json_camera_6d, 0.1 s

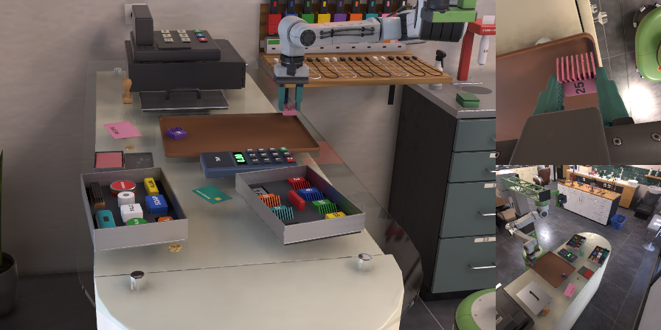R 123 -175 2018, -3 92 39, 99 -1 12, 39. Base. Camera 1660, 3 -92 -38
{"arm": {"position": [0.123, -0.175, 2.018], "rotation": [-0.114, -0.387, 0.915, 0.993, -0.014, 0.118], "gripper": 0.039}, "base": [0.000, 0.000, 0.000]}

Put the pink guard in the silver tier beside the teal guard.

{"arm": {"position": [0.116, -0.190, 1.978], "rotation": [-0.273, -0.380, 0.884, 0.961, -0.075, 0.265], "gripper": 0.035}, "base": [0.000, 0.000, 0.000]}
